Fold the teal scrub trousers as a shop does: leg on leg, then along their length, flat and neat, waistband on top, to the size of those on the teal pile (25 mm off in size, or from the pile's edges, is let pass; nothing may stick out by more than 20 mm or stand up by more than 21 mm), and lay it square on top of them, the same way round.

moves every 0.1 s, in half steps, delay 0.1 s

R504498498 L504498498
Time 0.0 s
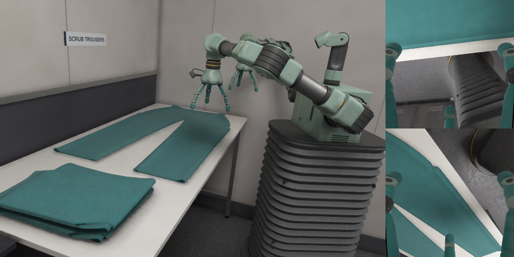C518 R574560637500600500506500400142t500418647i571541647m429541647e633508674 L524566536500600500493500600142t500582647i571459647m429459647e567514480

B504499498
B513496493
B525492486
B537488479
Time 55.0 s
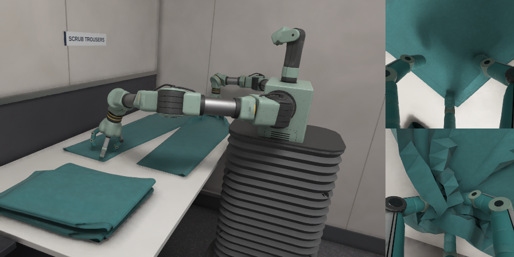C518 R546623712500600499406500533033t500473645i521512643m480512643e609558680 L418620523468594511573517566080t500548647i541476647m458476646e490552471

Rt500464502i535521503m464521503
Rt500470498i533520499m467519499
Rt500488499i526515497m475515497 Lm500500501
Rt500497500i519511497m483510497
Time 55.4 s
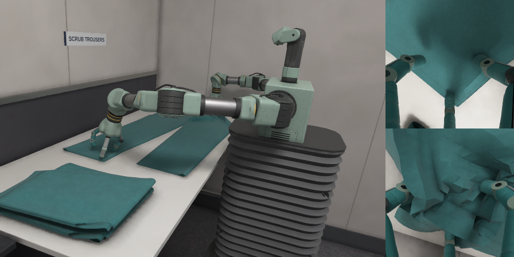C518 R547622713500600500406500534117t500434646i557534646m441534646e609558680 L418620523468594511573517566080t500548647i541476647m458476647e490552471

Rm490506497
Ri505503499m497502499
Ri500499500m501500500
Rt500502500i497498501m507496502
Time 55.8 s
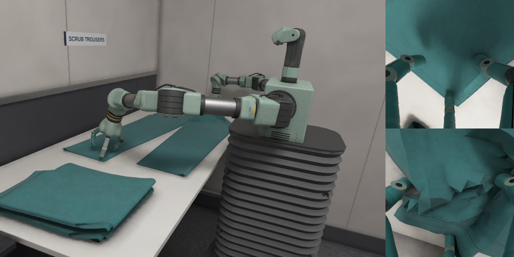C518 R547623713500600499406501533131t500434646i567539644m433539644e609558680 L418620523468594511573517566080t500547647i541476647m459476647e490552471

Ri495497501m510494503 Lm500500499
Rt500501501i497498502m507496503 Lt500501500
Ri492495502m509495502 Lm499500499
Rt500499500i492495502
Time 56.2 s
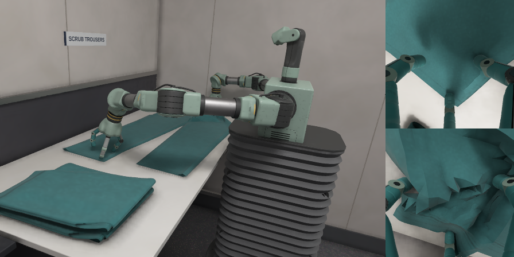C518 R547622713500600500406500533124t500434647i564537645m438535646e609558680 L418620523468594511573517566080t500548647i541476647m459476646e490552471

hold
Rt500500499i493496501
Rt500501500m504498501
Rt500502500 Lm500500501
Ri498499501m503499501
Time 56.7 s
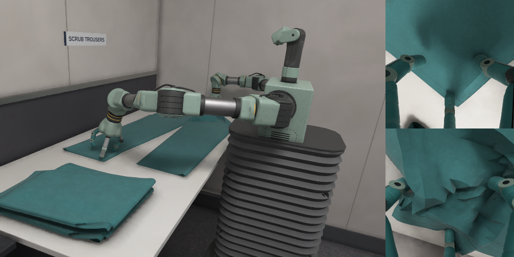C518 R546622713499600500406499533117t500435647i558534646m442533646e609558680 L418620523468594511573517566080t500548647i541476647m458476646e490552471

Rt500507501i487492502m514492502
Rt500502500i497498501m504498501
Rt500507501i486492501m513493501
Rt500511500i482489500m518490500 Lm499500500
Ri483490500m517490500
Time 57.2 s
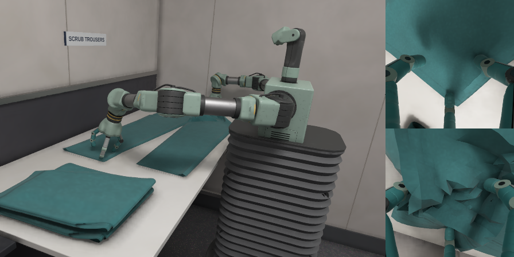C518 R546622713499600500406499533103t500441647i552530647m448530647e609558680 L418620523468594511573517566080t500548647i541476647m459476647e490552471

Rt500512499i482490499m517490499
Rt500508499i490494499m510495499
Rt500504499i495498499m504498499
Rt500494500i506504501m493504501
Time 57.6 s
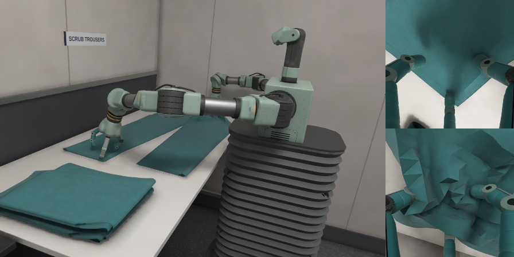C518 R546622713499600500406499533068t500454646i535520646m465520646e609558680 L418620523468594511573517566080t500548647i541476647m459476647e490552471

Rt500487500i515509501m485509501
Rt500487500i517510501m483510501
Rt500492500i517509500m483510500
Ri513507500m487508500
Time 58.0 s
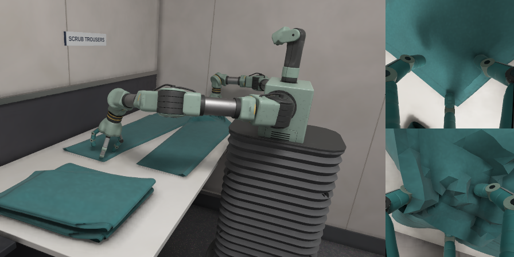C518 R547622713499600500406499534094t500442646i547527646m453527646e609558680 L418620523468594511573517566080t500548647i541476647m459476647e490552471

Ri510505499m490506499
Ri506504500
Ri504502500m497502500
Ri501501500m500500501 Lm499500500
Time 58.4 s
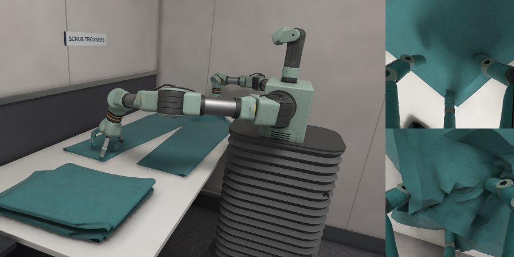C518 R547622713499600500406499534112t500440647i557533646m442533646e609558680 L418620523468594511573517566080t500548647i541476647m459476647e490552471

Rt500502500i498499501m503499501 Lm499500499
Rt500509500i487493501m513492501
Rt500519499i474485500m526485500
Rt500528496i461478495m539478495 Lm499500500
Rt500523496i467481494m533482494 Lm500500501
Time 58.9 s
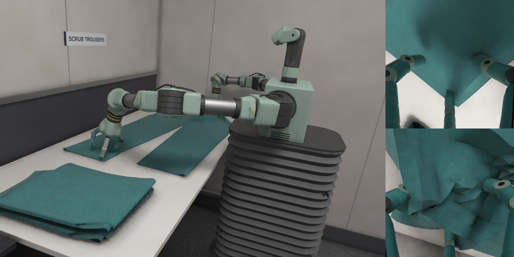C518 R546622713499600500406499533082t500454646i543525646m456525646e609558680 L418620523468594511573517566080t500548647i541476647m458476646e490552471

Rt500513497i484490496m516491496
Rt500513499i491495498m508495498
Rt500507501i498499501m501499502 Lt500500501
Rt500503501i500501502m498501502
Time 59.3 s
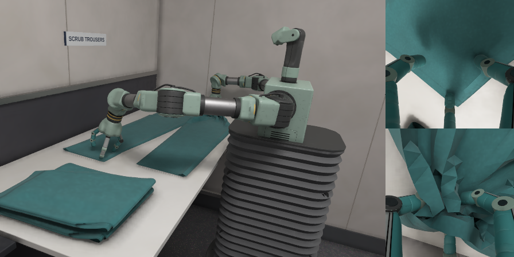C518 R546623713500600499406500533032t500475643i521512642m480511642e609558680 L418620523468594511573517566080t500548647i541476647m458476647e490552471

Rt500500501i501501502m497502502
Rt500500501i502501502m497502502
Rt500500501i503501502m496502502
Rt500499501i503502502
R502498499m497502502 Lt500500499
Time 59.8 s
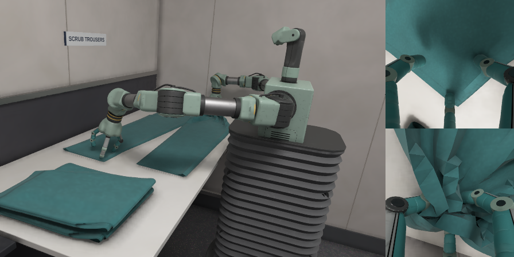C518 R547623713500600499406500533035t500475645i522513644m478513644e609558680 L418620523468594511573517566080t500548647i541476647m459476647e490552471

R502490499m497502502
R502488499t500496501i506503502m494504502
Rt500482503i516509503m484509503
Rt500468501i526515501m474515501
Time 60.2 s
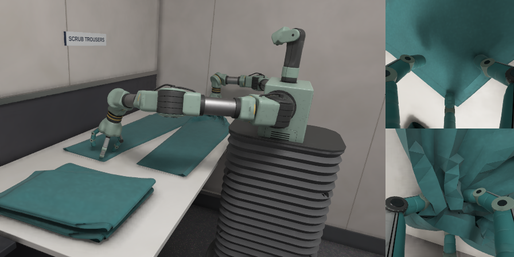C518 R547622713500600500406500533049t500469647i529517647m471517647e609557680 L418620523468594511573517566080t500548646i541476647m459476647e490552471

Rt500468500i526515500m475515500
Ri522513498m480512498
R501496497i514508498m490506498
Ri504502499m497502499
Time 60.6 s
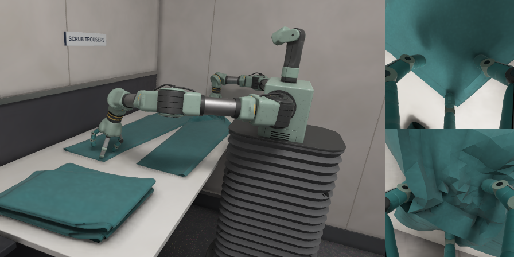C518 R547621713500600500406500533110t500438647i556532646m446532647e609557680 L418620523468594511573517566080t500548646i541476647m459476647e490552471

Ri499499500
hold
Lm499499499
Rt500497499i501501500m498501500
R501494497
Rt500498500 Lm499500500
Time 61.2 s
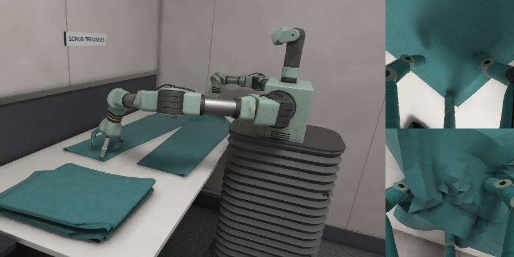C518 R547621713500600500406500533113t500435646i556532646m444532646e609557680 L418620523468594511573517566080t500548646i541476647m458476646e490552471

Rt500501500m500499500 Lm500500501
Rt500497500i503502500m497501500
Rt500497500
hold
Rm499501500
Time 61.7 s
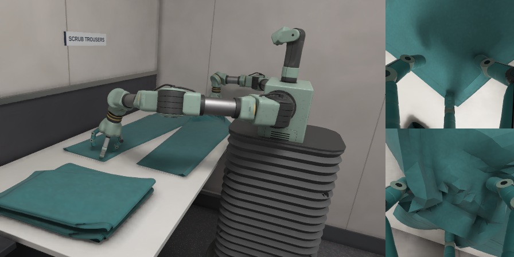C518 R547621713500600500406500533119t500432646i558534646m441534646e609557680 L418620523468594511573517566080t500548646i541476647m459476647e490552471

hold
Rt500501500m501500500
Rt500497500i503502500m497502500
R501494497 Lt500501501
hold
Lm500501500
hold
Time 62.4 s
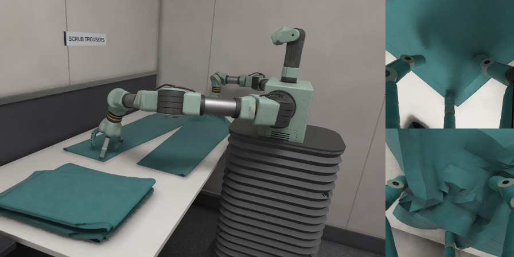C518 R547621713500600500406500533125t500429646i561535647m438535647e609557680 L418620523468594511573517566080t500548647i541476647m458476647e490552471

Rt500501500m501500500
Rt500497500i503502500m498501500
Lt500500499
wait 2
Ri501500500
Rt500501500 Lm499500500
Rt500498500i504502500m497502500
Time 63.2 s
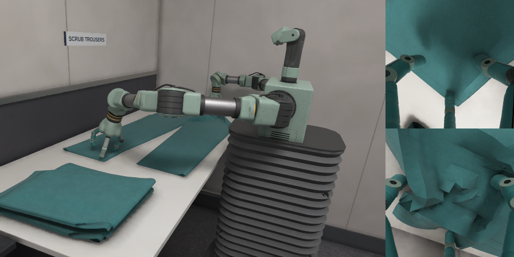C518 R547621713500600500406500533132t500426646i564537647m436537647e609557680 L418620523468594511573517566080t500548646i541476647m458476647e490552471

R503494496i505503499
hold
Rm501500500
R501496497t500497500i504503499m498501500
Ri504502500
Ri503501500 Lt500500501m500499500
Ri500500501
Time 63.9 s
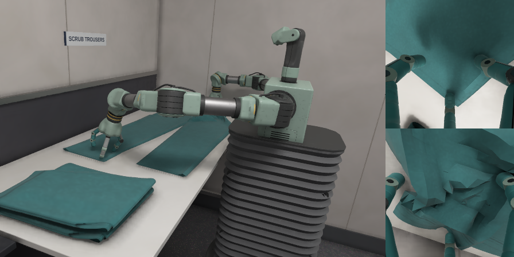C518 R547620713500600500406500533142t500421646i570540647m432539646e609557680 L418620523468594511573517566080t500548647i541476647m459476647e490552471

R501496497t500497500i502501500m497502500
R501494497
hold
Ri502501500
R500488496i501501500
R499476494
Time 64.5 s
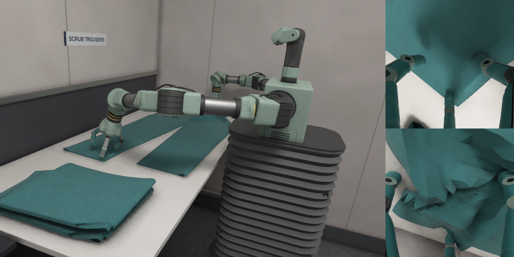C518 R547620713500600500406500533142t500418646i573542646m429541646e609557680 L418620523468594511573517566080t500548647i541476647m459476647e490552471

R499460489 Lt500500499m499500500
R498448487
R497440486i500499500
R496434484i499499500
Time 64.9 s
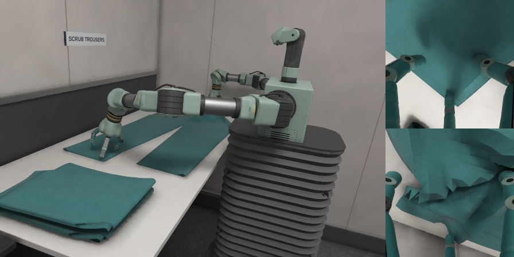C518 R546614711500600500406500533142t500418646i572542647m429541646e610554680 L418620523468594511573517566080t500548646i541476647m458476647e490552471

R496434484
R496436484
R497442486
R498450487 Lm499500500
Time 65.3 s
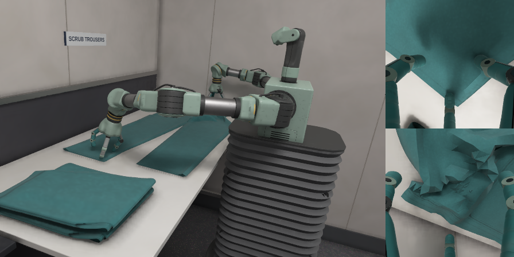C518 R545603709500600500406500533142t500418646i571541647m429541646e609550680 L418620523468594511573517566080t500548646i541476647m458476647e490552471

R499462489
Lt500500501
hold
hold
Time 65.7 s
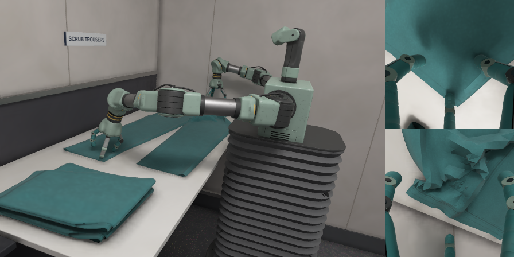C518 R545598708500600500406500533142t500418646i571541647m429541646e609549679 L418620523468594511573517566080t500548647i541476647m458476647e490552471

R502496499t500501500i499500500m501499500 L501496497
R504496498502496499500t500504502i496498502m504498502 L503490496
R506496499504492498500t500511504i487493505m513492505 L503480496
R508496498505490497500t500505500i496498500m504498500 L504472496m500501500
R509498500505490497500 L507468496m501500500
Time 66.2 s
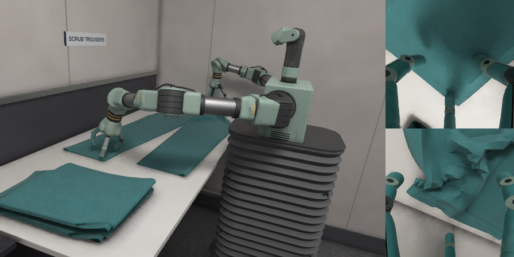C518 R545598708501600501405501531133t500425649i565537650m435537649e609548679 L418618523468594511573517566080t500548647i541476647m458476647e490550470

R510498502505490497500t500499498m498501497 L509470496
R510498502505488497500t500501499i500500498m501500498 L511476495
R510498502505488497500t500503500i498499499m503498499 L511480495
R512498501504488496500t500505500i497498500m504498500 L513486494
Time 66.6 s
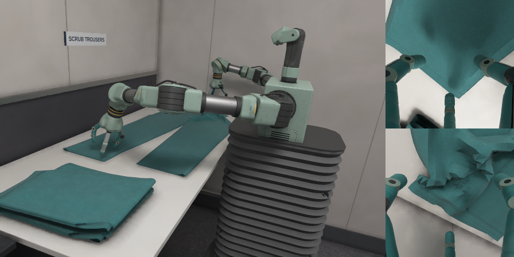C518 R547598709502600504403501525132t500426647i565538647m436537647e611548680 L419614522468594511573517566080t500548647i541476647m459476647e491548469

R512498501503490496500i496498500m504497500 L515490495499500498500
R513498503504490498500t500503500i496498500m505497500 L517494494500500496500
R511498504505490497500t500502500i497498500 L522496496499500494500
R512500505505490497500t500506500i497498500m505497500 L529498495498500492500
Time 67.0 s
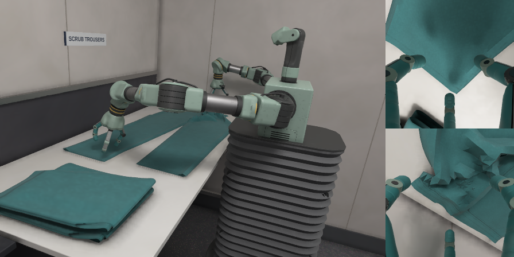C518 R549598710504600506402503518122t500431647i560535647m442534646e612548680 L421612522469594511574516566080t500548647i541476647m459476647e491546467

R511500504505490497500t500507500i497498500m504497500 L534498496496500493500
R513500504505490497500i493496500m505497500 L538498496496500493500
R513500504505488497500t500506500i496498500m504498500 L545498495498500492500
R513500504504488496500i494496500m505497500 L549498495498500492500
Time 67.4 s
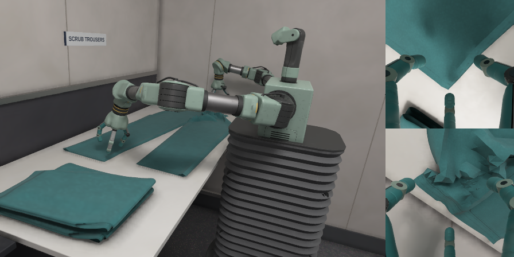C518 R551599711505599510401504512109t500437647i555532647m447531646e613549680 L427612521473596509574515565080t500548647i541476647m459476647e492545465

R512500505504490496500t500506500m504498500 L554498495498500492500
R512500505505490497500m505497500 L556498496498500492500
R512500505505490497500t500506500i496498500m504498500 L561498496498500492500
R514502506504488498500t500504500i496498500m505497500 L564500497498500492500
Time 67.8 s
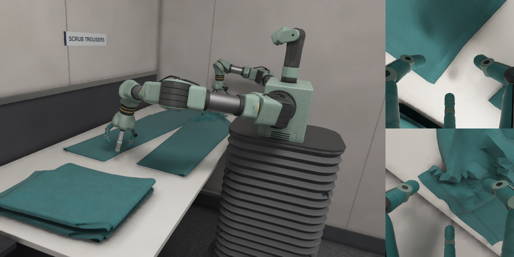C518 R553599713507599513400506506098t500444647i551529647m452528646e615549680 L436612521477597508575512565080t500548647i541476647m459476647e493543461

R514502506505490497500t500501500i496498500m504498500 L565498496496500493500
R514502506505490497500t500504500i496498500m505497500 L565498496496500493500
R514502506505490497500t500506500i496498500m504498500 L567498495496500493500
R514502506503488496500i493496500m505497500 L568500497498500492500
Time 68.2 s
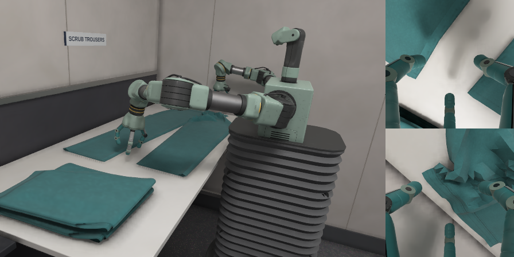C518 R555600714507598516400508500088t500448647i546527647m457525646e617549680 L448612521481598506575510565080t500548647i541476647m459476647e495541457

R514502506504488496500t500504500i496498500m504498500 L568500497498500492500
R513502507505490497500t500505500i496497500m504497500 L566498498498500492500
R513502509505490497500t500505500i496497500m504498500 L565500496498500492500
R515502508505490497500t500505500i496497500m504498500 L564500497498500492500
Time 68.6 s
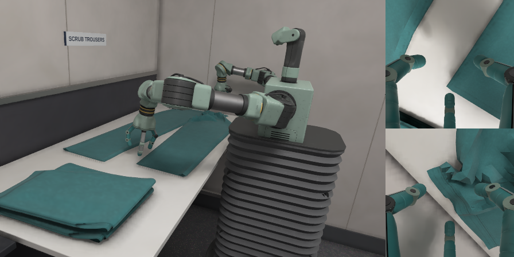C518 R557601716508598519401510493076t500455647i541524647m461522646e618550680 L459613521485599505576508565080t500548647i541476647m459476647e496540454

R515504508505488497500t500505500i496498500m504498500 L563500495497500490500
R515504508505490497500t500505500i495498500m504498500 L561498496498500492500
R515504508505490497500t500506500i495498500m504498500 L558498495498500492500
R515504508503490496500t500506500i495497500m504498500 L555500497498500492500
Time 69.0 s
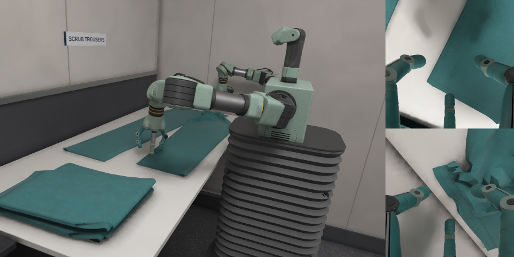C518 R559603718508597522402512487065t500461647i536521647m466520646e621551680 L470613520490599504576505565080t500548647i541476647m459476647e497540452

R516506510t500505500i495497500m504498500 L550500497498500492500
R517510512502496499500t500506500i495497500m504497500 L546500497498500492500
R521516514i495497500m504497500 L540500495496500493500
R521520516t500505500i495497500m504498500 L536500495496500493500
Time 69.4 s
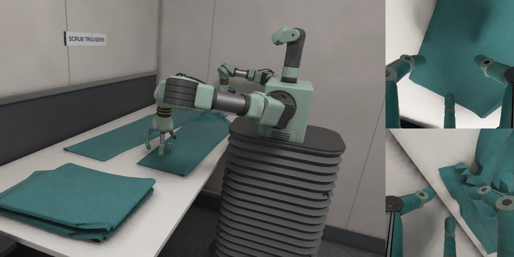C518 R562605721509597524402513483050t500469647i530517647m471517646e623552680 L479613520495600502576502565080t500548647i541476647m459476647e497540451

R522524518i495497500m504498500 L529500495496500493500
R522526518t500505500i495497500m504498500 L524500495498500492500
R520528517i495497500m504498500 L519502493
R519528515t500505500i495497500m504498500 L516506492
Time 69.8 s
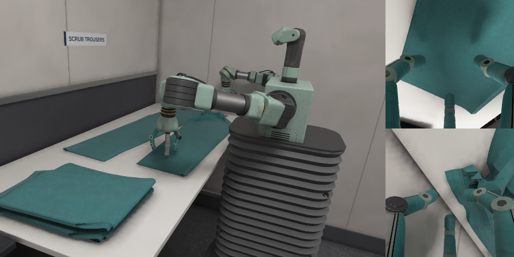C518 R566609724509597524402513483041t500473647i525514647m475515646e625553680 L484614519499600500576501565080t500548647i541476647m459476647e497540451

R514528511i496497500m504498500 L514510493
R512526505m504498500 L513514494
R506524504t500506498i493496497m506496498 L511516495
R504522500t500500499i499500500m502499500 L511520495
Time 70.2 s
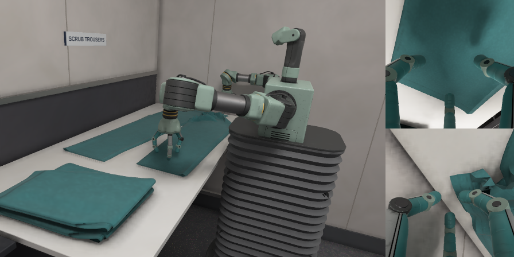C518 R568615726509597524402513483031t500477647i520511647m479512646e626555679 L486616519500600500576500565080t500548647i541476647m459476647e497541450

R502520499t500499500 L509522496
R501520497 L509524496
R501520497 L506524495
R501518497 L504522496
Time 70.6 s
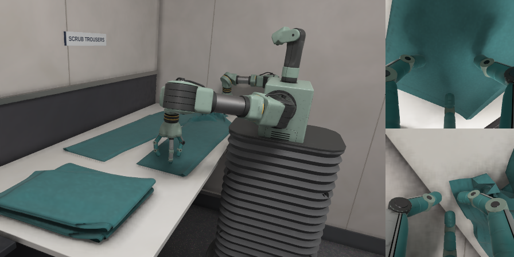C518 R568619726509597524402513483029t500477646i519511647m480512646e626556680 L487620518500600500576500565080t500548647i541476647m459476647e497544450

R501512497 L503514496
L502506499
Ri503501501 Lt500500499
Lm499500500
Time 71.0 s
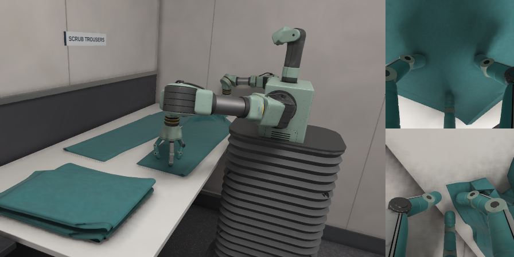C518 R568621726508597524402513483027t500477646i517510645m480512646e625556680 L487622518499600500576500565080t500548647i542476647m459476646e497545450

Ri505502502
hold
Ri506503503
R504502498i506504503 Lm500501501
R505504497i507504503 L504504494
R509504496 L507504487
R512504496i508504504 L508504480t500500501
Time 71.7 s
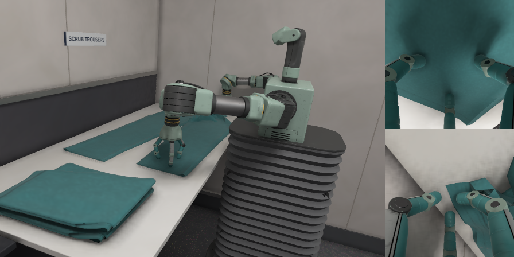C518 R568621726508597524402513483027t500477646i517510645m480512646e626556679 L488622518499600500576501565080t500548646i542476647m459476646e497545450

R515502495i509504504 L511504477m498500501
R517502494i511504504 L512504471
R519502493i512503504 L514504470
R519504493i512503505 L515504468m496499501
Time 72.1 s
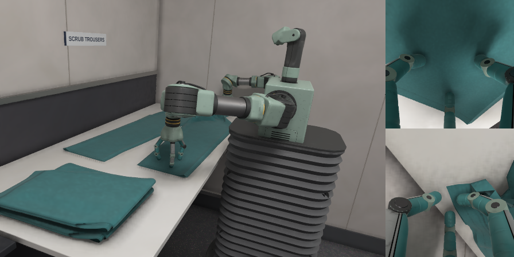C518 R570621725508597524402512483028t500477646i516512645m480512646e628556679 L489622514499600500576500565079t500549647i542476647m460477646e499545446

R521504492i513502505 L513504469
R522504491i513502505 L514504466m496498501
R522504491i514502505 L514504466m496498501
R522506491 L517504467i499499500m495497501
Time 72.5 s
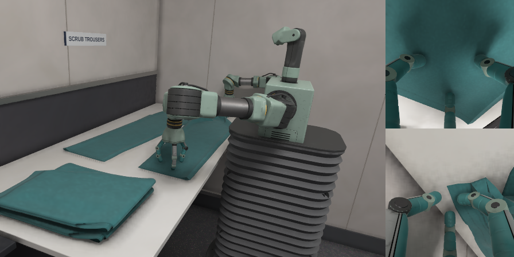C518 R573621724508597524402512483028t500477646i517512646m480512646e631556679 L491622509499600500576500565079t500549647i542476647m460477647e501545441

R521506492i515502504 L515506468
R521506492i515502504 L515506468t500499500
R521506494 L513506469t500499499
R521506494i515502504 L513506469
